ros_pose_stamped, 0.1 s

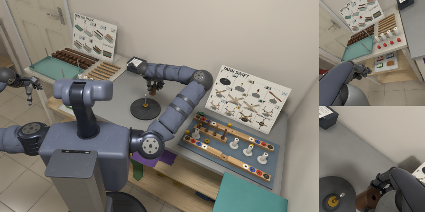R 541 -221 198, -1 -1 -100, 84 -54 -1, 33, tips 15 22 124, 21 71 126, 3 70 125, -13 64 122, -28 67 109. L 380 372 242, 0 0 -100, -100 0 0, 96, tips 15 12 123, 21 -106 124, 4 -106 125, -13 -107 122, -28 -104 102. Base. Camera -444 -218 1009, 72 -4 -69, 1 -100 7
right_pose: {position: {x: 0.5413, y: -0.2215, z: 0.1975}, orientation: {x: -0.877, y: -0.481, z: 0.007, w: 0.000}}
right_gripper: {position: 0.0330}
right_thumb: {thumb_x: 0.0152, thumb_y: 0.0221, thumb_z: 0.1244}
right_index: {index_x: 0.0209, index_y: 0.0705, index_z: 0.1258}
right_middle: {middle_x: 0.0033, middle_y: 0.0697, middle_z: 0.1255}
right_ring: {ring_x: -0.0125, ring_y: 0.0644, ring_z: 0.1217}
right_little: {little_x: -0.0280, little_y: 0.0666, little_z: 0.1093}
left_pose: {position: {x: 0.3799, y: 0.3722, z: 0.2421}, orientation: {x: -0.707, y: 0.707, z: 0.000, w: 0.000}}
left_gripper: {position: 0.0960}
left_thumb: {thumb_x: 0.0151, thumb_y: 0.0120, thumb_z: 0.1231}
left_index: {index_x: 0.0211, index_y: -0.1057, index_z: 0.1242}
left_middle: {middle_x: 0.0040, middle_y: -0.1062, middle_z: 0.1253}
left_ring: {ring_x: -0.0125, ring_y: -0.1069, ring_z: 0.1215}
left_little: {little_x: -0.0281, little_y: -0.1044, little_z: 0.1022}
base: {forward: 0.0000, left: 0.0000, turn_left: 0.000}

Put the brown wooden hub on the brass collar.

right_pose: {position: {x: 0.5586, y: -0.1956, z: 0.1934}, orientation: {x: -0.859, y: -0.511, z: 0.001, w: 0.002}}
right_gripper: {position: 0.0180}
right_thumb: {thumb_x: 0.0162, thumb_y: 0.0383, thumb_z: 0.1211}
right_index: {index_x: 0.0203, index_y: 0.0592, index_z: 0.1233}
right_middle: {middle_x: 0.0037, middle_y: 0.0647, middle_z: 0.1241}
right_little: {little_x: -0.0279, little_y: 0.0664, little_z: 0.1092}
left_pose: {position: {x: 0.3797, y: 0.3719, z: 0.2423}, orientation: {x: -0.707, y: 0.707, z: 0.000, w: 0.000}}
